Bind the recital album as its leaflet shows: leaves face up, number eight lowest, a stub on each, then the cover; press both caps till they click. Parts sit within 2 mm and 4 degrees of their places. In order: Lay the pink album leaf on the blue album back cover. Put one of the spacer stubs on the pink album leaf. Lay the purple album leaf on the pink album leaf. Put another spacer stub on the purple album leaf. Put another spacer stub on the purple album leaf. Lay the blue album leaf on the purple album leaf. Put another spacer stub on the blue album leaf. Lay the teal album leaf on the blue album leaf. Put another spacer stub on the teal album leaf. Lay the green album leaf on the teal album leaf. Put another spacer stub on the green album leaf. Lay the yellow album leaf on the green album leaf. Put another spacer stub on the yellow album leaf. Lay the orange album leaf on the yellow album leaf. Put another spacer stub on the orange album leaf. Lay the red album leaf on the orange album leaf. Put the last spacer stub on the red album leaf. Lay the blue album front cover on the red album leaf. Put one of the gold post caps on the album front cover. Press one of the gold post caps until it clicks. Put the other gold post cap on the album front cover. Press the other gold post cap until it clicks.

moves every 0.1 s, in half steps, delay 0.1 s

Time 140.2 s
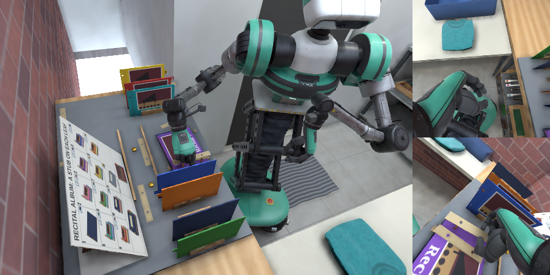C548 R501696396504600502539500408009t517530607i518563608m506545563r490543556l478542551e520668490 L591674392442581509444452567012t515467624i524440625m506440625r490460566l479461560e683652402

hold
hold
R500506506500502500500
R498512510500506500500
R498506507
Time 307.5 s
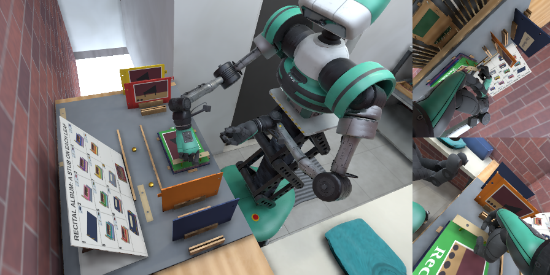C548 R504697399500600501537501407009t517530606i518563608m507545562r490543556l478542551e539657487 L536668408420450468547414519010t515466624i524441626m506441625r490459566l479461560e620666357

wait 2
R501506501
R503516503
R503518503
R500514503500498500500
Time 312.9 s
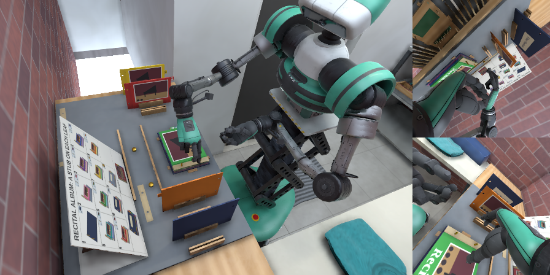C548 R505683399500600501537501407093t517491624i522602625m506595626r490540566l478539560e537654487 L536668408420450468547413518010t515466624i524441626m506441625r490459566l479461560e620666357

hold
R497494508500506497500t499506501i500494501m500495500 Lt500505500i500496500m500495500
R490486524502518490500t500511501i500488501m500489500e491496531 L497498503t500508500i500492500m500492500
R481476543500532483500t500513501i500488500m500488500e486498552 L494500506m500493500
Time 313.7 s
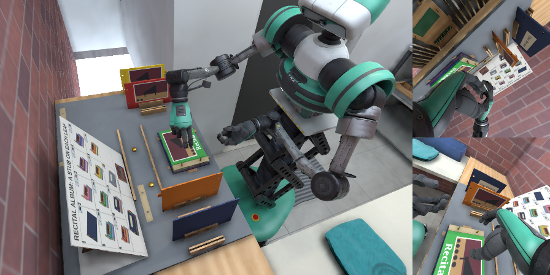C548 R499676412516599498502498400066t515507625i523587626m506588626r490540566l478539560e535656500 L534669409420450468547414519025t515473624i524433626m506433625r490459566l479461560e619667358

R473466579500564483500t500510500i500489500m500488500 L488506511
R476470576500564486500t500509500i500488500m500488500 L487506512
R477474574499564487500t500509500i500488500m500488500 L486506514
R479476576497564489500t500510500i500494500m500494500 L484506515
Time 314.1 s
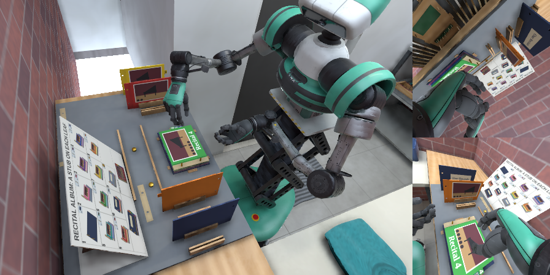C548 R494669429525596487455499410038t515519625i523572626m506572626r490540566l478539560e539659515 L532670412420450468547414519026t515473624i524433626m506433625r490459566l479461560e617668361

R481478576496564490500t500504500i500496500m500496500 L484508515
R483480575496564493500t500504500 L483508517
R484484573494564494500t500504499i500497499m500496499e544516543 L483510517
R487486573493564496500t500502500i500500499m500499500e549518536 L483510517
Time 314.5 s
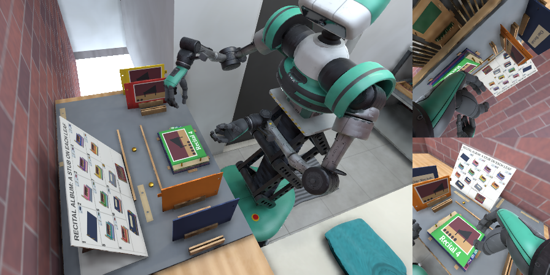C548 R489664445521593471418501442023t515527625i524565626m506565626r490540566l478539560e546661529 L528672415420450468547414519026t515473624i524433626m506433625r490459566l479461560e614670365

R488488575492566497500 L483508517
R487490576492566497500m500501500 L481508518
R488494578490564498500 L481510518
R490496579489564503500 L481508515
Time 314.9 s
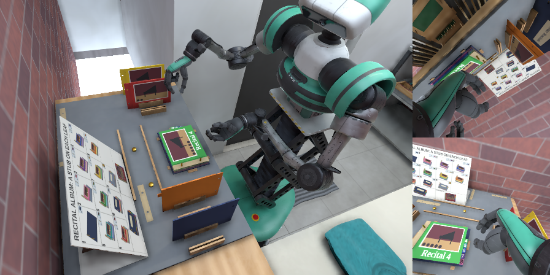C548 R485662461506590458401501488020t515529625i524564625m506564626r490540566l478539560e556664536 L524675419420450468547414519026t515473624i524433626m506433625r490459566l479461560e611671369

R491498580487564504500 L481508515
R491502583484564507500 L484508515
R492506588484562510500 L486506514
R494510592481562512500 L487506512
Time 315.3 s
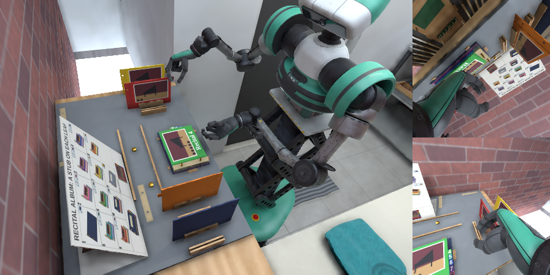C548 R482661479480585451407499536021t515529625i524565625m506564625r490540566l478539560e569669539 L520677423420450468547414519026t515473624i524433626m506433625r490459566l479461560e608672374

R494516595480560517500 L488504511
R494524600478558521500 L490504510
R492532604477556525500 L491504508
R491542606477552531500e599518450 L493502507
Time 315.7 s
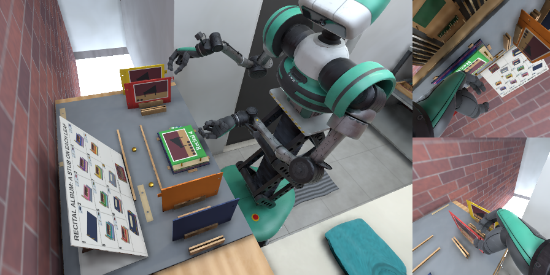C548 R480664500449572454431498573021t515529625i524565625m506564625r490540566l478539560e587675535 L517679425420450468547414519026t515473624i524433626m506433625r490459566l479461560e606673377

R488552603477546536500e589508457 L493502507
R484554585479534533500e563500476 L493502504
R480548552487520524500e529498489 L496500504
R481534524494510514500e507500493 L497498503
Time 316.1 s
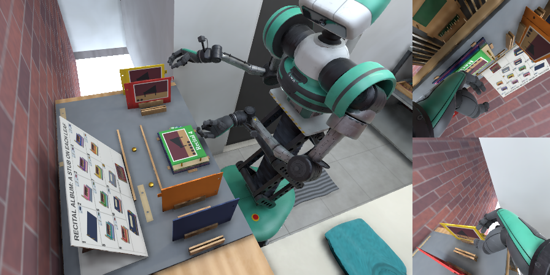C548 R476672522420549464459499591021t515529625i524565625m506564625r490540566l478539560e604676529 L516680427420450468547414519026t515473624i524433626m506433625r490459566l479461560e605673378

Re502502493
R497504500
R500500500500502500500
R500498500
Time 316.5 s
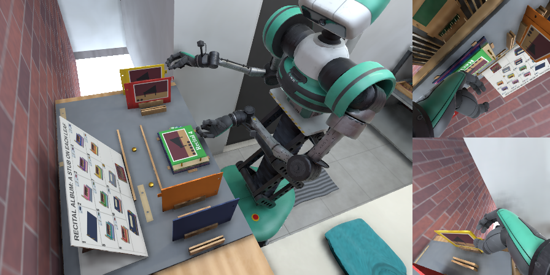C548 R473676525416543467463499593021t515529625i524565625m506564625r490540566l478539560e605676528 L515680427420450468547414519026t515473624i524433626m506433625r490459566l479461560e605673379

hold
hold
R486506494
R471512487
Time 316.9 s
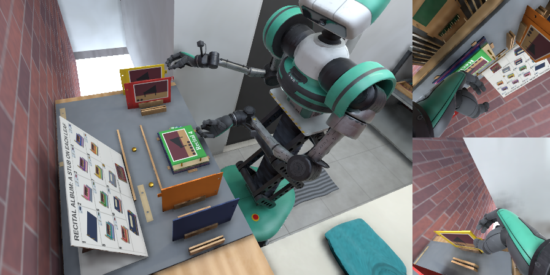C548 R473676525416543467463499593021t515529625i524565625m506564625r490540566l478539560e605677528 L515680427420450468547414519026t515473624i524433626m506433625r490459566l479461560e605673379

R464516485e468510487
R465516486e468508489
R469512488e472506488
R475510491e479504487
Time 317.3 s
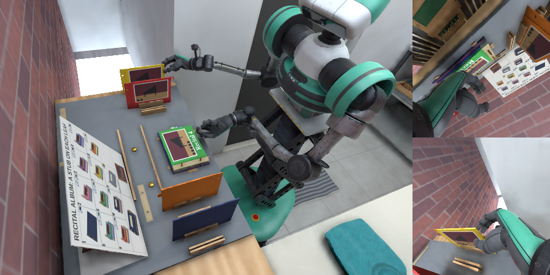C548 R466680522416543467463499593021t515529625i524565625m506564625r490540566l478539560e598678525 L515680427420450468547413519026t515473624i524433626m506433625r490459566l479461560e605673379

R487504495e489502491
R497500497e499502496
hold
hold
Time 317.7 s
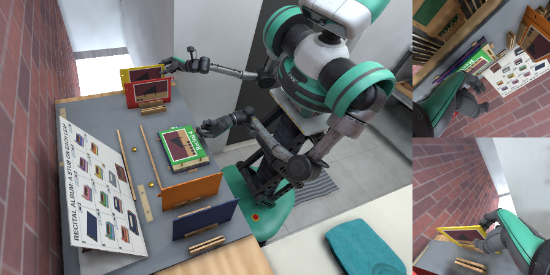C548 R462682521416543467463499593021t515529625i524565625m506564625r490540566l478539560e595679524 L515680427420450468547414519026t515473624i524433626m506433625r490459566l479461560e605673379

Rt500504500i500499501m500497500
Rt500507500i500497501m500495500
Ri500496500m500495500
Rt500506500i500494500m500495500
Rt500506500i500494500m500495500
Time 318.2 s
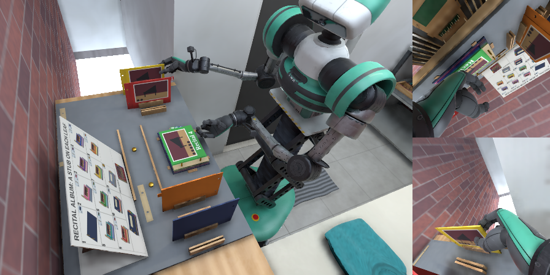C548 R462682521416543467463499593011t515535625i524562626m506560625r490540566l478539560e595679524 L515680427420450468547414519026t515473624i524433626m506433625r490459566l479461560e605673379

Rt500506500i500494500m500495500
Rt500505500i500494500m500495500
Rt500503499i500495499m500499499
Rt501512495i499495498m500495497r500500499l501500499
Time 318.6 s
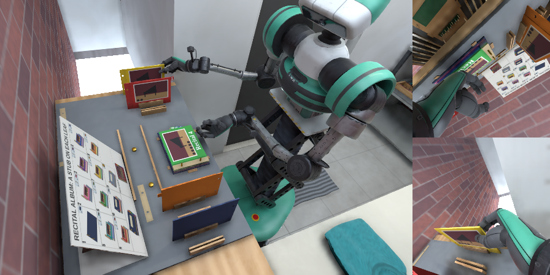C548 R462682521416543467463499593002t515539626i524555626m506555626r490540566l478539560e595679524 L515680427420450468547414519026t515473624i524433626m506433625r490459566l479461560e605673379

Rt502522491i498492496m499491495r500500497l501500497
Rt503528487i497489495m499488494
Ri497488495r500500497l500500497
Rt503526488m499487493r500500497
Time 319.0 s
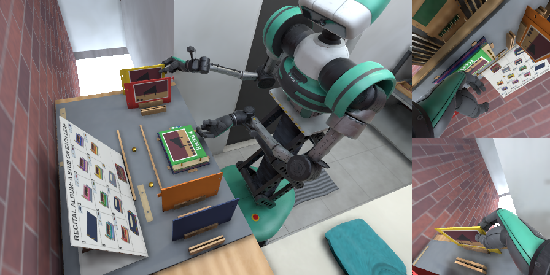C548 R462682521416543467463499593000t515541624i524555625m507555625r490540563l479539557e595679524 L515680427420450468547414519026t515473624i524433626m506433625r490459566l479461560e605673379

Rr500500497l500500498
Rr500500497l501501498
R500492500
R500470500r500501497l500501498
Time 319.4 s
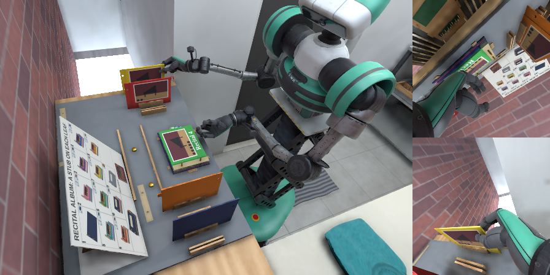C548 R462682521416543467463499593000t515541624i524554625m508555625r490540560l479540554e595679524 L515680427420450468547414519026t515473624i524433626m506433625r490459566l479461560e605673379

R500444500
R500422500e480494519
R500410500m497488494r499501499l500501498e473492521
R503398494497500503500e467494518
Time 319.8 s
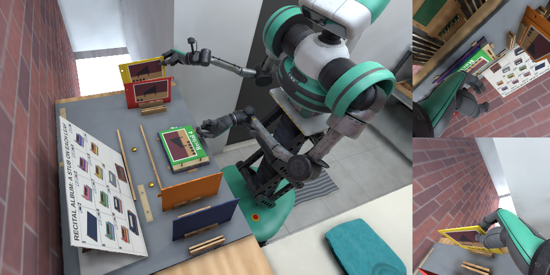C548 R462669521416543467464499593000t515541624i524555626m508554625r490541557l479541552e592678526 L515680427420450468547414519026t515473624i524433626m506433625r490459566l479461560e605673379

R506390489491498505500e462494512
R508386476484492507500t504526488r500501499e457494505
R509386463476486507500e452492499
R510394444470478504500e448492497
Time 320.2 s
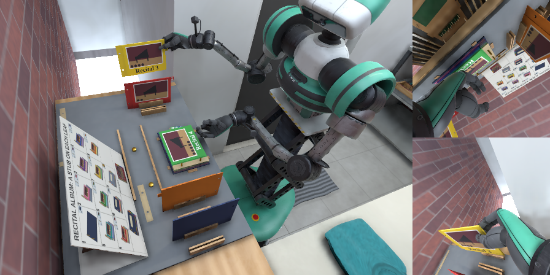C548 R464645517416536461460506592000t515541624i523555626m505554625r490542556l478542551e583677529 L515680427420450468547414519026t515473624i524433626m506433625r490459566l479461560e605673379

R507412424469468499500e445490495
R504446405470456492500e452490493
R501484394472444485500e461490493
R498514391478440477500
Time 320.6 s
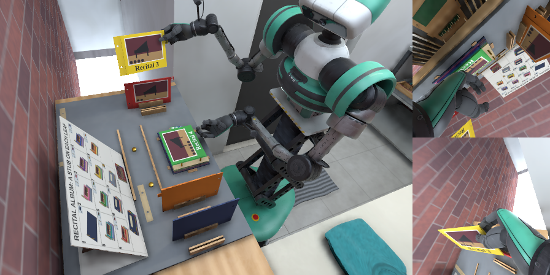C548 R466630498431527433438527574000t515541624i523555626m505554625r490542556l478542551e570674528 L515680427420450468547414519026t515473624i524433626m506433625r490459566l479461560e605673379

R497534392485440473500
R495548394489438471500
R498556394492438469500
R502556393497440465500i497487494r500501500
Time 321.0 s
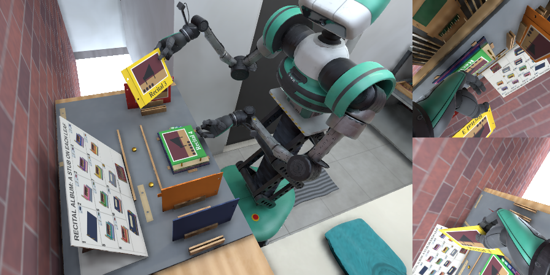C548 R467638473474528408421548537000t515541624i523555626m505554625r490542556l478542551e560671526 L515680427420450468547414519026t515473624i524433626m506433625r490459566l479461560e605673379

R505554393499442465500
R511552390501444463500
R517548387501444460500
R521540386502446459500
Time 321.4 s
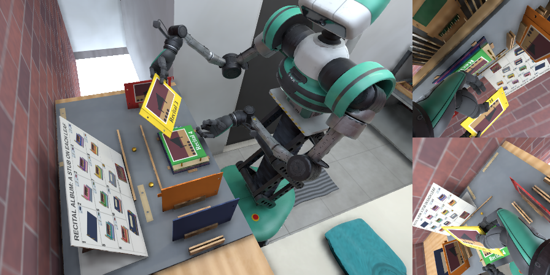C548 R471650449523528407428570503000t515541624i523555625m505554625r490543556l478542551e547665519 L515680427420450468547413519026t515473624i524433626m506433625r490459566l479461560e605673379

R522534390502450462500
R520524411503462472500
R516514438503474480500
R509506469502488490500
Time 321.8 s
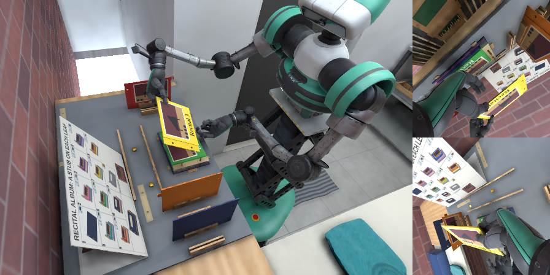C548 R476656429559519421450585484000t515541624i523555625m505554625r490543556l478542551e535656504 L515680427420450468547413518026t515473624i524433626m506433625r490459566l479461560e605673379

hold
R501498501
Rt503526488m501489495
hold
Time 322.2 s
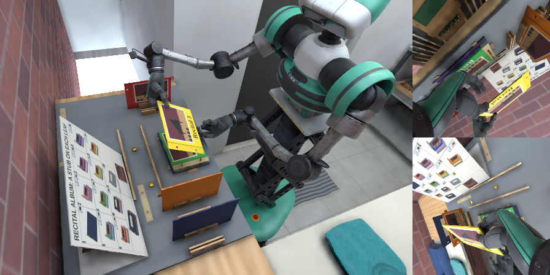C548 R478656426562518423453586482000t515541624i523555625m505554625r490543556l478542551e534653500 L515680427420450468547414519026t515473624i524433626m506433625r490459566l479461560e605673379

hold
L486490491505506509500
L473480484511512517500
L464472482511512517500
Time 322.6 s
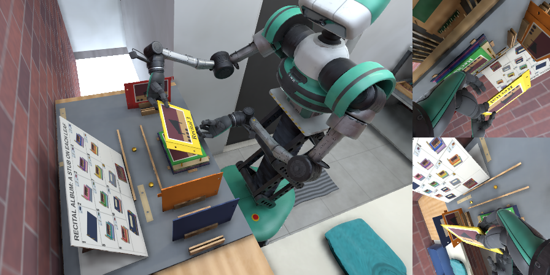C548 R477656426562518423453586483000t515541624i523555625m507554625r490543556l478542551e534654500 L513679426421447469551415515026t515473624i524433626m506433625r490459566l479461560e604672378

L459468481507508510500
L462470484504506504500
R500498500499500499500 L471476489501502501500
L485486495
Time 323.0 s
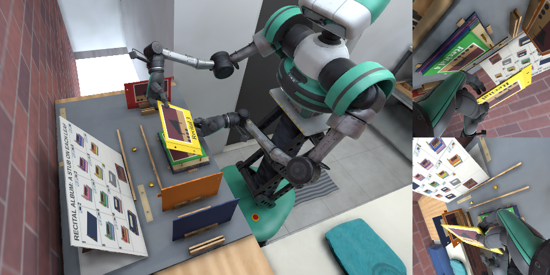C548 R477657426562518423453587483000t515541624i523555625m507554625r490543556l478542551e534654500 L505673422423443470557418507026t515473624i524433626m506433625r490459566l479461560e602669373

L496492498
hold
hold
Lt500497500i500504500m500503500
Lt500495500i500506500m500505500
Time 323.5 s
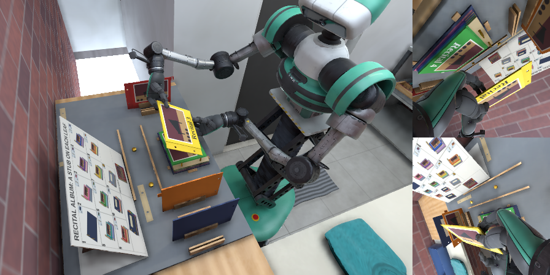C548 R477657426562517423453587482000t515541624i523555625m507554625r490543556l478542551e534654500 L504672422423443470557418508026t515473624i524433626m506433625r490459566l479461560e601669373

Lt500495500i500506500m500505500
Lt500496500i500506500m500505500
Lt500496500i500506500m500505500
Lt500496500i500506500m500505500
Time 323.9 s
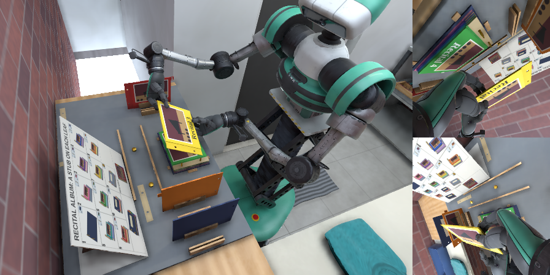C548 R477657426562517423453587482000t515541624i523555625m507554625r490543556l478542551e534654500 L504672422423443470557418508014t515468624i524440626m506439625r490459566l479461560e601669373

Lt500496500i500507500m500505500
Lt500495500i500506499m500506500
Lt500495500i500505499m500506500
Lt500499499m500501499
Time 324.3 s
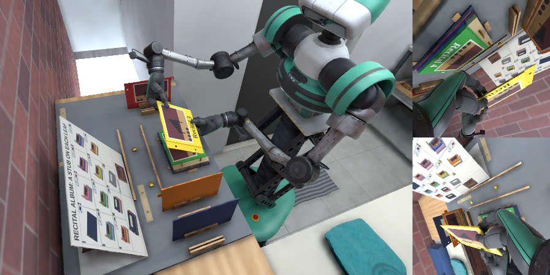C548 R477657426562517423453587482000t515541624i523555625m507554625r490543556l478542551e534654500 L504672422423443470557418508003t515464625i524447626m506445626r490459566l479461560e601669373

Lt501489496i498507498m499504497r500500498l500500498
Lt502480492i497511496m499508495r500500497
Lt503475489i496514494m499511494r500500497l501500497
Lr500500497
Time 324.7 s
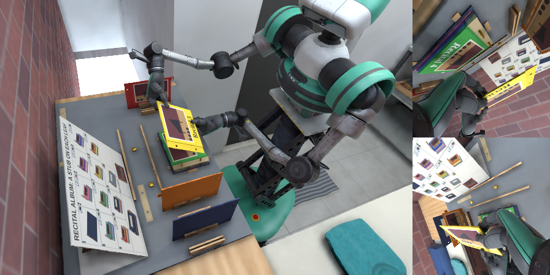C548 R477657426562517423453587482000t515541624i523555625m507554625r490543556l478542551e534654500 L504672422423443470557418508000t515462624i524448626m506447625r490459565l478461558e601669373

Lt503475489i495514494r500500497l501499497
Lr500500497
Lr500500497l500500498
Rt502520492i499491496m498492496 Lr500500497l500500498
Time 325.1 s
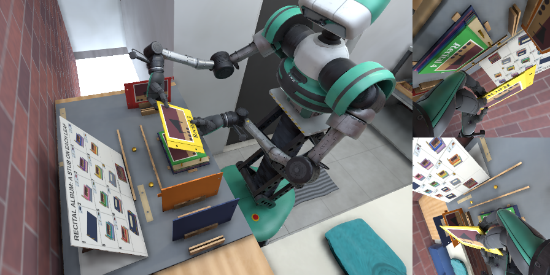C548 R477657426562517423453587482000t515541624i523555625m507554625r490543556l478542551e534654500 L504672422423443470557418508000t514461624i521448626m506447625r490459561l479460555e601669373

Rt501507498i500497499m499497499
Rt500499500i500501500m501500500 Lr500499498l500499498
Rt500499500i499501500m501501500
Rt500499500i499502500m501502500
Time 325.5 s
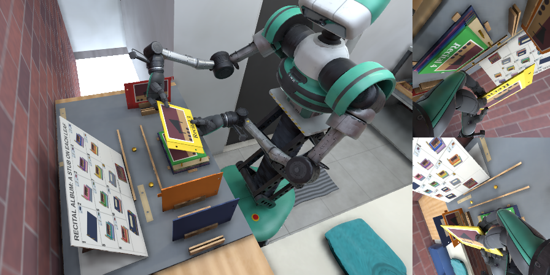C548 R477657426562517423453587482001t515539625i523556625m507554625r490543556l478542551e534654500 L504672422423443470557418508000t514461624i520448626m506448625r490459558l479460553e601669373

Rt500499500i500502500m500503500 Lr499499499l500499499
Rt500494499i500505500m500506500r500499501l500499501
Rt500492499i501507500m499507500r500498504
Ri501504500r500499503l501498505 Li500515493r500499499
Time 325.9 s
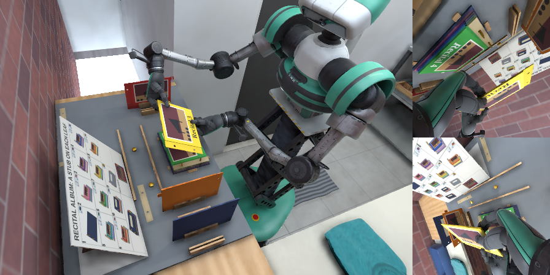C548 R477656426562517423453587482007t515536625i523559625m508558625r490543556l478542551e534654500 L504672422423443470557418508000t514461624i520448626m506448624r490458557l478458551e601669373

Rt500497500i501502500r500499507l500499504
R498496504r500499505
R484492521r500499505l501498503 Lt502475489i495510496
R469488540r500500502l501499503
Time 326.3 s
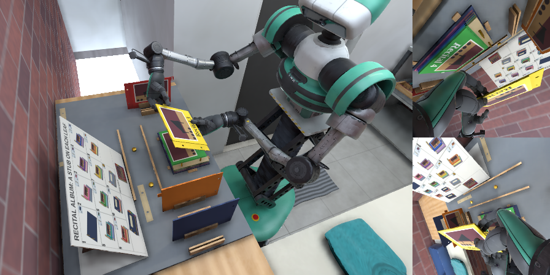C548 R477656427562517423453587482018t515530624i524563625m507563625r490540563l478540555e534654500 L504672422423443470557418508000t515462624i527451625m506447625r490457556l478458551e601669373

R455484557r500500502
R455482565501500501500 Li495512495
R492478558503500509500l500500501
R539476540505502517500l500500501e527536554
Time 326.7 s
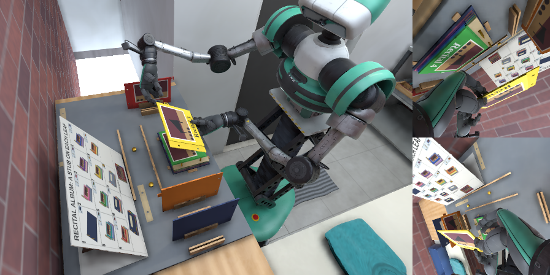C548 R469654438562518423453587482018t515530624i524563625m507563625r490540566l479539558e529647504 L504672422423443470557418508000t515462624i525449626m506447625r490457556l478458551e601669373

R582472519507500521500e544546577
R608468500508496517500e544536577
R615470481512492513500e530516563 L503500506501500499500
R614474466518488510500e512498544 L504504510503500494500t503475489i496513494
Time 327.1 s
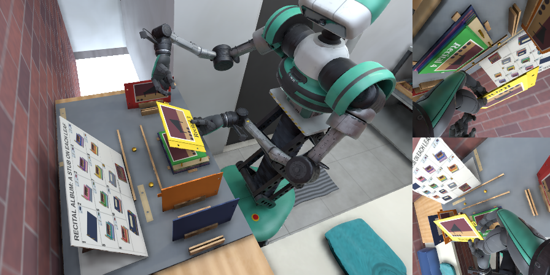C548 R483649443558530424442580487018t515530624i524563625m507563625r490540566l479539559e536654518 L504672422423443470557418508000t515462624i524449626m506447625r490457556l478458551e601669373

R606482446524482508500e487476518 L507510519507500487500
R599494430532476505500e463452496 L511518529512498480500
R584514417542474507500e444432468 L513530534515496475500
R568534410548472510500e439422439 L515534536518496472500
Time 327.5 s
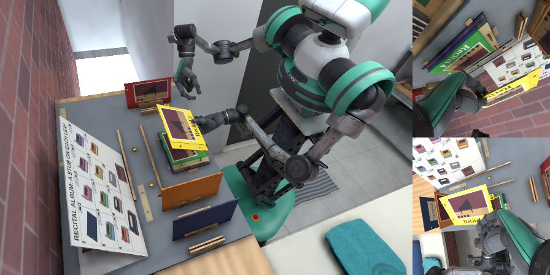C548 R506646433564547439437578494018t515530624i524563625m507563625r490540566l479539559e533649523 L505675426419452467550413504000t515462624i525450625m506447625r490457556l478458551e601670377

R553554408548472512500e448428414 L515532530520496469500
R539570413546474514500e467444399 L512524527520498469500
R527582427539478515500e488472401 L509518521518500472500
R518586444531482515500e503498417 L507510516515500478500
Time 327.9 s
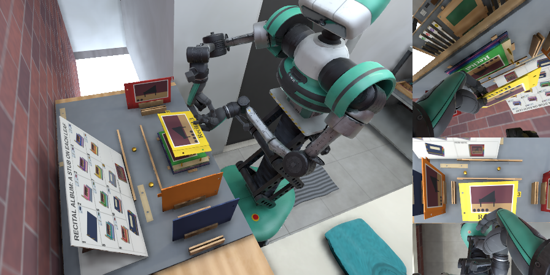C548 R519661413568570477430571508018t515530624i524563625m507563625r490540566l479539559e522633499 L508684433411479459527404490000t515462624i525450625m506447625r490457556l478458551e602673385

R512574466520490512500e508512448 L504510510510500485500
R507554485507496507500 L501508507507500490500t504475489
R502526496501500504500 L498502504
R500508500
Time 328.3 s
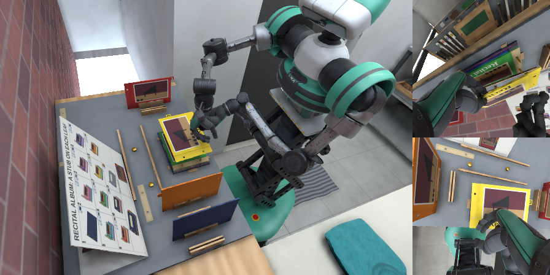C548 R521675407564576491425565512018t515530624i524563625m507563625r490540566l479539559e524634492 L509687435409492458517403483000t515462624i525450625m506447625r490457556l478458551e602674387

R500498500500500500500 L500498500
R501498499
Li494514494m499510495
hold
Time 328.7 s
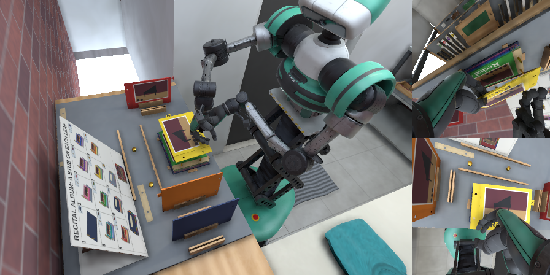C548 R521676407564577491424564512018t515530624i524563625m507563625r490540566l479539559e524634492 L509687435409492458517403483000t515462624i526450625m506447625r490457556l478458551e602674387

hold
R501516499t500502500i500498500m500498500 L501510501503502503500
R503536497t500507498i499497499m500497499r500500499 L501520504507504504500
R503542497t500502500i500498500m500498500 L500524506508504506500
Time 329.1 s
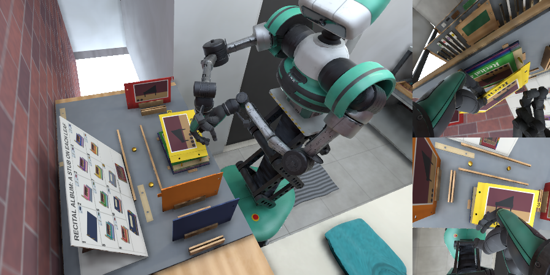C548 R521678407564577491424564512017t515531624i524563625m507563625r490540566l479539559e524635492 L509688435409492459517403482000t515462624i521448626m505449624r490457556l478458551e602674386

R502536496t500504499i500498499m500498499 L498520504507504507500
R501520499t501511497i499494499m499494498r500500498l500501498 L501512501
Rt500499500i500501500m499500500r500500501l500500501
Rt500505498i500498499m500497499r500500499l500500499 L501498501
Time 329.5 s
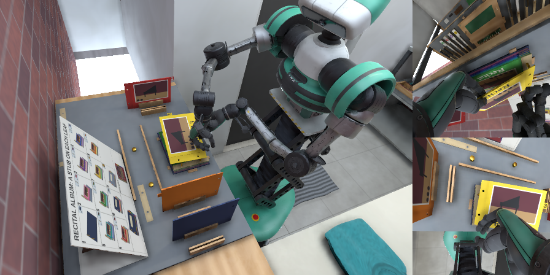C548 R522685406564576491424564512006t516538623i523559624m506559624r490540565l479539559e525638492 L508692436409490460520405477000t514462624i521448626m505448625r490457556l478458551e604675385

R500498500t499494502i501502501m500502501r500500501l500500501
Rt500503500i500498500m500498500r500500499l501500500
Rt501511496i499494498m500495498r500500498l501501498
Rt502518493i498491497m500491496r500500497
